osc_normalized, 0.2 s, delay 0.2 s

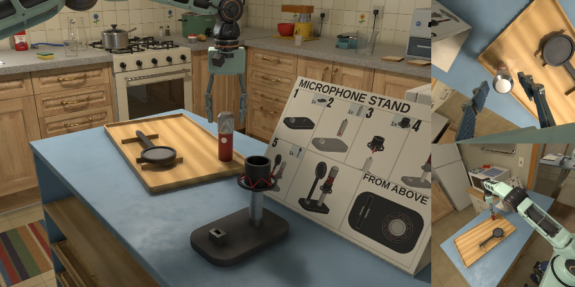R 695 -130 140, 0 0 -100, -78 63 0, 72. Base. Camera 8 -957 490, 57 73 -37, 79 -62 0

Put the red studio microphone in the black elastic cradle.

[-0.005, -0.002, -0.027, 0.000, 0.000, 0.000, -0.04, 0.000, 0.000, 0.000]
